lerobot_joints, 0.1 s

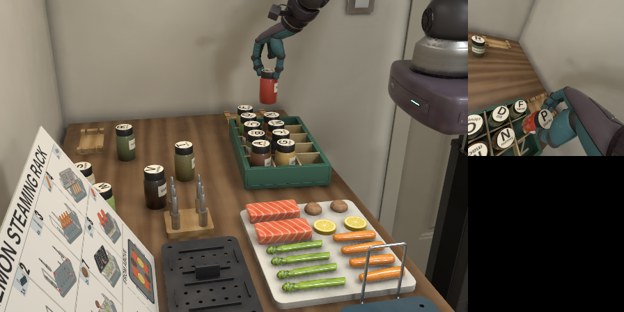R joints 93 42 71 129 75 -46 -78, 393 -246 1051, 0 0 -100, 61 -79 0, 34, tips 15 21 124, 24 69 125, 7 71 125, -10 42 56, -22 41 51. Torso joints 805. Base. Camera 632 997 1408, -11 -90 -43, -99 12 1
{"j1.pos": 92.5, "j2.pos": 41.8, "j3.pos": 70.9, "j4.pos": 128.9, "j5.pos": 74.8, "j6.pos": -46.3, "j7.pos": -78.3, "grip.pos": 35, "thumb_x.pos": 15.1, "thumb_y.pos": 20.9, "thumb_z.pos": 124.2, "index_x.pos": 23.5, "index_y.pos": 69.3, "index_z.pos": 125.1, "middle_x.pos": 6.6, "middle_y.pos": 70.6, "middle_z.pos": 125.2, "ring_x.pos": -10.3, "ring_y.pos": 42.0, "ring_z.pos": 56.1, "little_x.pos": -21.7, "little_y.pos": 41.4, "little_z.pos": 51.2, "t1.pos": 805.4, "forward.pos": 0.0, "left.pos": 0.0, "turn_left.pos": 0.0}

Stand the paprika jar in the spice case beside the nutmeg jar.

{"j1.pos": 91.0, "j2.pos": 43.5, "j3.pos": 69.0, "j4.pos": 129.0, "j5.pos": 71.9, "j6.pos": -47.0, "j7.pos": -76.3, "grip.pos": 20, "thumb_x.pos": 16.1, "thumb_y.pos": 36.6, "thumb_z.pos": 121.1, "index_x.pos": 22.5, "index_y.pos": 62.5, "index_z.pos": 123.4, "middle_x.pos": 6.5, "middle_y.pos": 62.8, "middle_z.pos": 123.0, "ring_x.pos": -10.6, "ring_y.pos": 42.2, "ring_z.pos": 55.9, "little_x.pos": -21.3, "little_y.pos": 41.4, "little_z.pos": 51.0, "t1.pos": 805.4, "forward.pos": 0.0, "left.pos": 0.0, "turn_left.pos": 0.0}
